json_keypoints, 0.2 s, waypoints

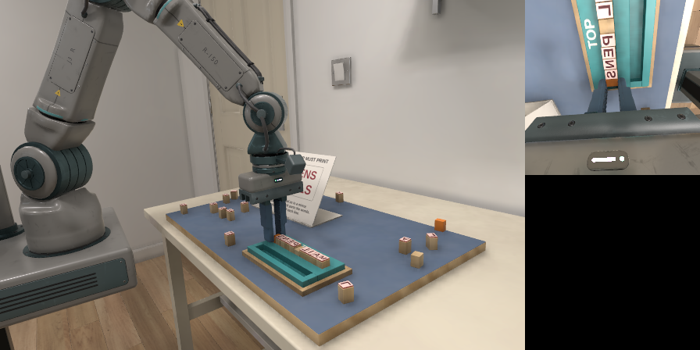R 405 -284 50, 0 0 -100, -100 -6 0, 16. Base. Camera 109 -812 299, 46 86 -22, 87 -48 -7
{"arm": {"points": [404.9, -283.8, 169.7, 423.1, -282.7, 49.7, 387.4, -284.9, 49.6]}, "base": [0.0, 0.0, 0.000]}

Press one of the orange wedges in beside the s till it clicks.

{"arm": {"points": [405.3, -284.4, 156.0, 415.3, -283.2, 36.0, 395.3, -284.4, 36.0]}, "base": [0.2, 0.0, 0.000]}
